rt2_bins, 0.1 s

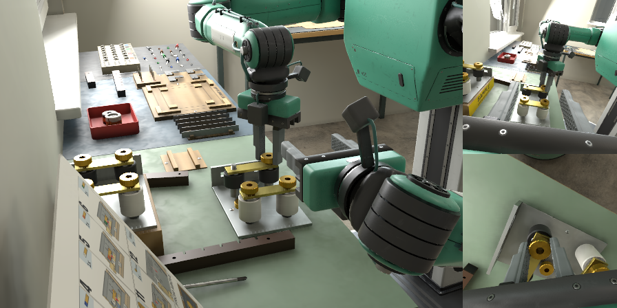R 494 145 81, -1 1 -100, -51 86 1, 29. L 569 437 231, -10 -99 -5, -100 10 1, 58. Base. Camera 879 964 504, -32 -85 -42, -93 37 -3

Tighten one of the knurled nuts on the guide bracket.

0 128 128 128 128 128 83 254 128 128 128 128 128 128 120 128 128 128
